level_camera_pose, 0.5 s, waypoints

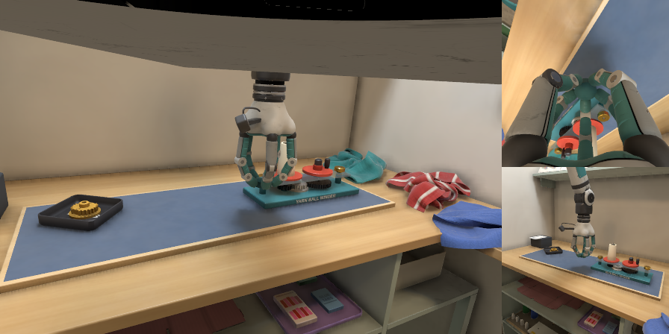R 35 189 590, 0 100 1, -16 0 99, 28, tips 0 -21 147, 21 -7 147, 13 18 147, -13 18 147, -21 -6 147. Camera 289, 1 27 96, 100 -5 0
R509547397500600501484500599028t500500500i500500500m500500500r500500500l500500500

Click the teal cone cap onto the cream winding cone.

R519525417500600500484500599013t500520489i473509482m483477483r516477483l528508482
